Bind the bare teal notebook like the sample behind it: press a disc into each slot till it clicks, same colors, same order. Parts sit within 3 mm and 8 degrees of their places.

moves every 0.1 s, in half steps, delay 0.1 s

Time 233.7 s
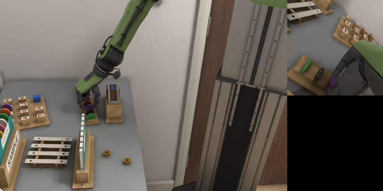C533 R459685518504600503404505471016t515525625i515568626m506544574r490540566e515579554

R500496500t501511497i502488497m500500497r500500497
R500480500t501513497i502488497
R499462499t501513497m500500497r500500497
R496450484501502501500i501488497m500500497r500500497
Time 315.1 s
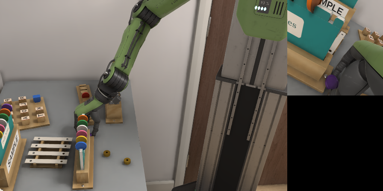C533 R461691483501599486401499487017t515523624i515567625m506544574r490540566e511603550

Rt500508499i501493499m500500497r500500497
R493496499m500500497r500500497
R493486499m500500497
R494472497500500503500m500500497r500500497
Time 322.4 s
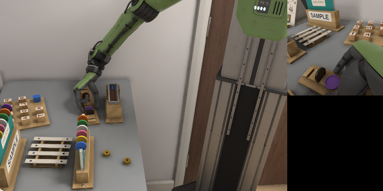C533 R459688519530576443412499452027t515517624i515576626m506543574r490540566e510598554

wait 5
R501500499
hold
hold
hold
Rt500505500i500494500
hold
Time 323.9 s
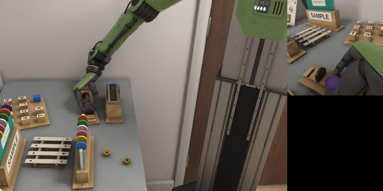C533 R459688519530576443412499452018t515523624i515569626m507543574r490540566e510598554

Rt500501500i500495499
Rt500505499i501491498m500500498r500500498
Rt501506498i502490498m500500497r500500497
Rt501508498m500500497r500500497
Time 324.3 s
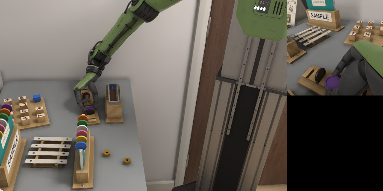C533 R459688519530576443412499452016t515524625i515567626m507543573r490540565e510598554

Ri501492498m500500497r500500497
Rm500500497r500500497
Rm500500497r500500497
hold
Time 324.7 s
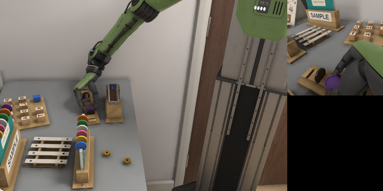C533 R459688519530576443412499452016t515524624i515567625m507544569r490540561e510598554

Rm500500497r500501498
R500496500
R500490500500496497500
R500480500503494494500m500501499r500501499
R499474499501492493500
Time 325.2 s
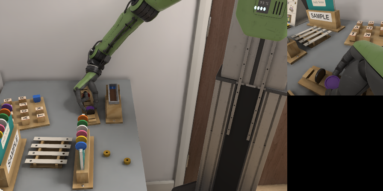C533 R459687519531576443413500451016t515524624i515567625m507544565r490541558e509597555

R496474499506492494500
R492480497514490497500
R487486496524490502500
R484490496527490505500
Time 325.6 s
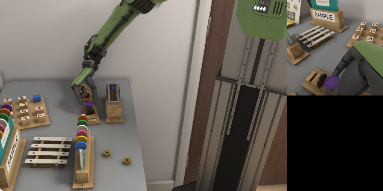C533 R458683519537578450416506446016t515524624i515567625m507544565r490542558e505589557

R484496496531492506500
R484500496534494509500
R484502496534496512500
R484502496534498515500
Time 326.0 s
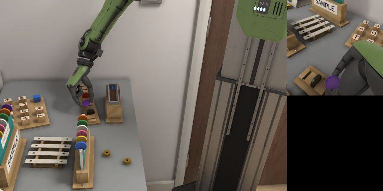C533 R455682519536589471419515444016t515524624i515567625m507545565r490542558e497578556

R487502498532498516500
R489502500532498519500
R491502503529498522500
R494502503528498523500
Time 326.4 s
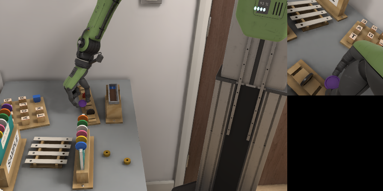C533 R451683519526596495418519447016t515524624i515567625m507545565r490542558e491570552

R499502504529500524500
R500500506529500524500
R504498510527500524500
R506494511527500524500
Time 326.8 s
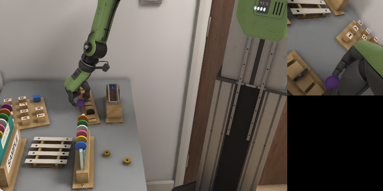C533 R450683521509598516415516450016t515524624i515567625m507545565r490542558e489567550

R510494513527500524500
R511494514527500522500
R513496516528500520500
R511498514528502517500
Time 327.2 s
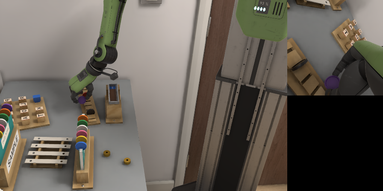C533 R451682525492593535413510452016t515524624i515567625m507545565r490542558e492570553

R513500513531504514500
R513500513532506510500
R511500511531508506500
R508500509531508503500
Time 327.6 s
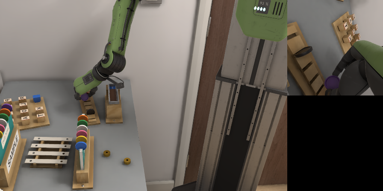C533 R454682528484582555410511457016t515524624i515567625m507545565r490542558e500581557

R507500507530508499500
R506500506525508497500
R503498503517506497500
R501498501
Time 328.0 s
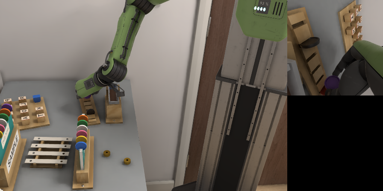C533 R455681531487568572408519466016t515524624i515567625m507545565r490542558e505593555

R499498501503500500500
hold
R500500500
R500506500500502500500
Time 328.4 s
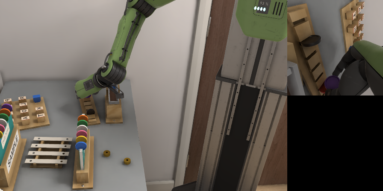C533 R455681531488565575408521467016t515524624i515567625m507545565r490542558e506594554

R499516499500504497500
R497520497
R499514499500502497500
R500508500
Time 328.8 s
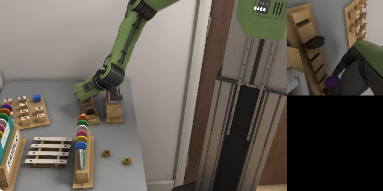C533 R455684531491565575408522469016t515524624i515567625m507545565r490542558e507597553

R500508500
R500506500499500499500
hold
R500500500
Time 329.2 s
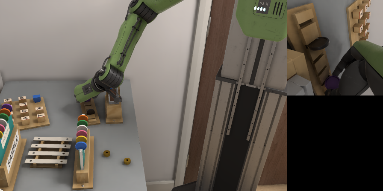C533 R455686531492566575408523470016t515524624i515567625m507545565r490542558e508599552

hold
hold
R500496500
R500494500
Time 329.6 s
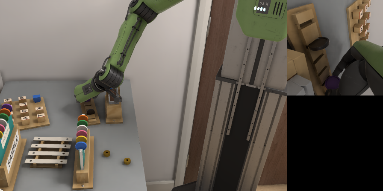C533 R455686531492566575408523469016t515524624i515567625m507545565r490542558e508599552

R499494501501500501500
R499494501
R501498501
R501504501
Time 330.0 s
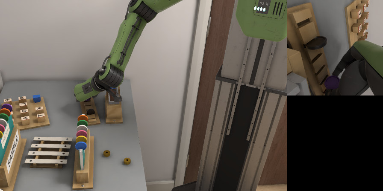C533 R455684531491565575408523470016t515524624i515567625m507545565r490542558e508598553

R500506500499500499500
R499506499
R500504500
hold
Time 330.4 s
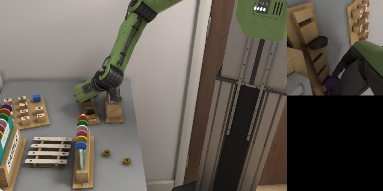C533 R455685531492566575408523469017t515524624i515566625m507545565r490542558e508599552

hold
R500498500
R500496500
R500494500
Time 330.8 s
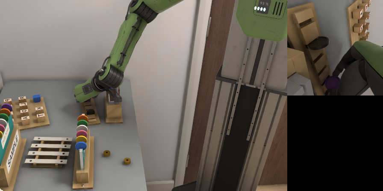C533 R455685531492566575408523469017t515524624i515566625m507545565r490542558e508599552

R501494499
R501498499500500500500
R500502500
R500506500
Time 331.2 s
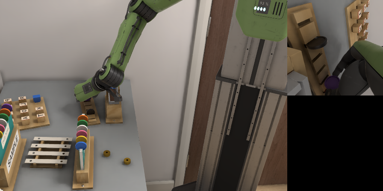C533 R455685531491566575408523469017t515524624i515566625m507545565r490542558e508598553

R500506500500502497500
R500504500
R500500500500500500500
hold
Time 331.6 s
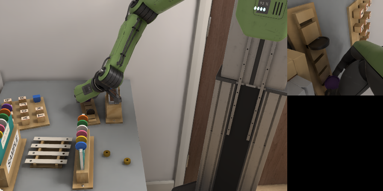C533 R455686531492565575408524470017t515524624i515566625m507545565r490542558e508599552

hold
R500502500
R500506500501502499500
R500506500
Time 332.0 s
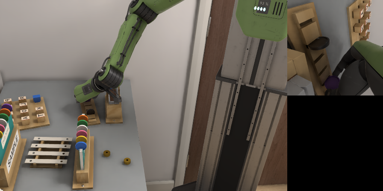C533 R455686531492566575408524470017t515524624i515566625m507545565r490542558e508599552

R500504500
hold
hold
hold
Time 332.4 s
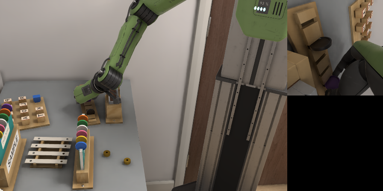C533 R455687531493565575408524471017t515524624i515566625m507545565r490542558e509600551

Rt500504499i500496499
Rt499500500i500499500
Rt500499500i500501500
Rt500497500i500503500
Rt500496500i500504500
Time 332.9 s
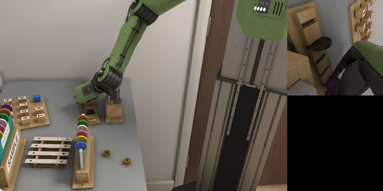C533 R455687531493565575408524471018t515522624i515567626m507545565r490542558e509600551

Rt500494500i500508500m500499502r500499502
Rt500497500m500499505r500499505
Rm500500506r500499506
Rm499500506r500499505
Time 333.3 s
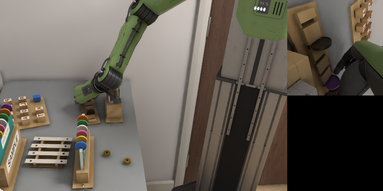C533 R455687531493565575408524471027t515517624i515575625m507544567r490541560e509600551

Rm499500504r500499503
Rm500500503
R501494499r500500501
R501492499499498501500m500500501
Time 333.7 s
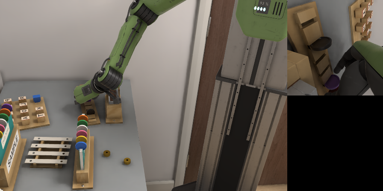C533 R455687531493565575408524471027t515517624i515576625m506543573r490540565e509600551

Rr500500501
hold
hold
R500496500
R500484500e501486499
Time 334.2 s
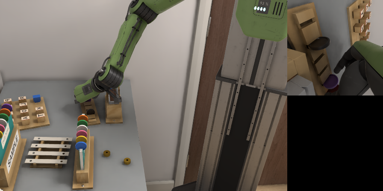C533 R455686531492566575408524470027t515517624i515576625m506543574r490540566e508599552

R501468501e501470499
R501454501e500456500
R500446500e497450503
R500444500e496448501
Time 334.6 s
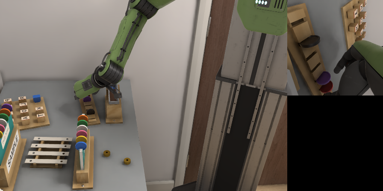C533 R455680531492566575408524470027t515517624i515576625m506543574r490540566e508593552

R500450500e499454501
R500454500e500456500
R500456500e501458499
R500458500e501460499
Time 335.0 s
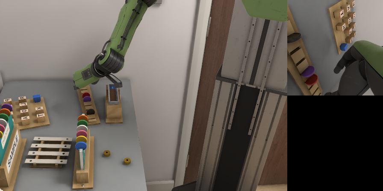C533 R455669531492565575408523470027t515517624i515576625m506543574r490540566e508582553

R500468500e504466496
R500484500e503482497
hold
R500500500
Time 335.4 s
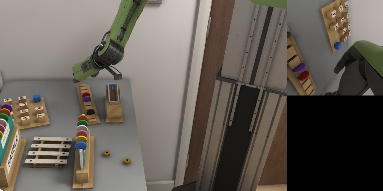C533 R455662531492566575408524470027t515517624i515576625m506543574r490540566e509575552

hold
hold
R510518496486502500500t500497500i500502500
R517538495470504498500t500495500i500505500
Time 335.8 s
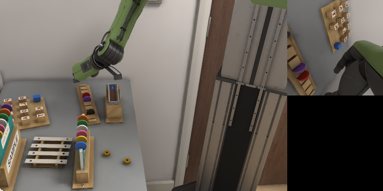C533 R455662531492566575408524470027t515517624i515576625m506543574r490540566e508576552

R518544502463504500500
R514540506462504498500
R506534511463504497500
R498526513463504497500
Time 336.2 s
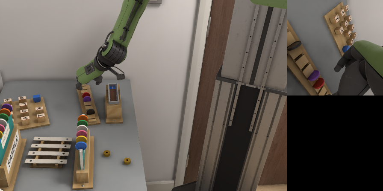C533 R458671530494582557407516467034t514513624i515581625m506543574r490540566e511574556

R490518513463504497500
R484510510465506495500
R486508508463506494500
R489508506465506493500
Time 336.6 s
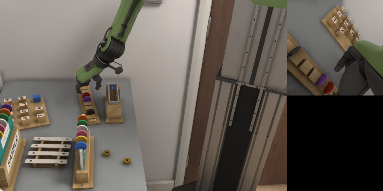C533 R457676532498594533406510467035t514513624i515581625m506543574r490540566e510569559

R490506501466506491500
R493504501469506491500
R497502500480504494500
R499500499
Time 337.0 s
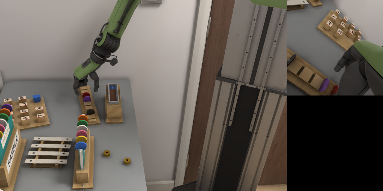C533 R455678532506599509405508470035t514513624i515581625m506543574r490540566e509567560

hold
hold
R500514500t500505500i500496500
R501526501500500503500t500506500i500495500
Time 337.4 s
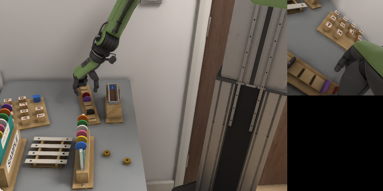C533 R455678532507600506405508470035t514513624i515581625m506543574r490540566e509567560

R501530501i500495500
R500526500499500501500t500504500i500495500
R499520499499500501500t500503500i500495500
R500514497t500503500i500495500
